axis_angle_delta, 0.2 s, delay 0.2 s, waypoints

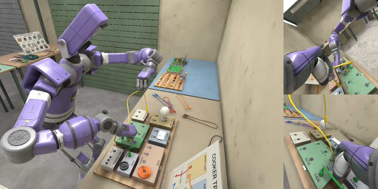R 438 -164 58, -7 31 -95, 94 35 4, 0, tips 17 36 106, 19 53 109, 7 45 63, -10 43 56. L 479 -24 264, -3 -34 -94, 30 89 -33, 0, tips 17 -35 106, 20 -48 107, 7 -45 63, -10 -43 56. Base. Camera 622 -775 694, -16 85 -50, 98 19 1

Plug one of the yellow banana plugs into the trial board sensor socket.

right position: -0.5 0.0 -2.2; rotation: -0.38 0.91 -0.15 0.3; gripper: 0.1; thumb: 0.1 1.1 -0.5; index: 0.2 -1.2 -0.7; middle: 0.0 0.0 0.0; ring: 0.0 -0.1 0.0
left position: 0.0 0.0 0.0; gripper: 0.0; thumb: 0.1 -0.7 -0.5; index: 0.1 0.9 -0.7; middle: 0.0 0.0 0.0; ring: 0.0 0.0 0.0
